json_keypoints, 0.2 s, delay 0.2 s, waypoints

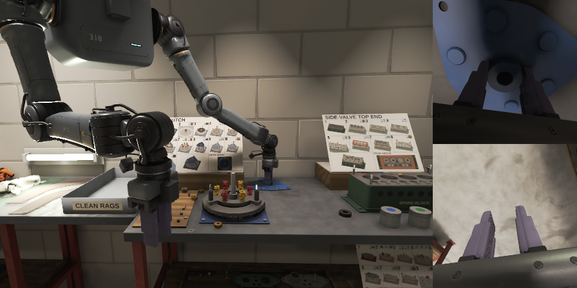R 479 -161 160, -1 0 -100, -27 96 0, 31. L 297 632 13, 0 0 -100, -31 95 0, 43. Base. Camera 855 -409 419, -65 74 -18, 76 65 -2
{"right": {"points": [479.7, -161.5, 280.5, 485.6, -185.7, 160.4, 471.8, -137.1, 160.5]}, "left": {"points": [296.8, 631.9, 133.4, 287.7, 662.2, 13.4, 307.0, 601.8, 13.4]}, "base": [0.0, 0.0, 0.000]}

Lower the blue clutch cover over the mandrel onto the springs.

{"right": {"points": [478.8, -161.2, 280.6, 485.6, -185.7, 160.6, 471.7, -137.1, 160.6]}, "left": {"points": [298.2, 633.6, 166.6, 289.7, 659.1, 46.6, 306.0, 608.1, 46.6]}, "base": [0.0, 0.0, 0.001]}
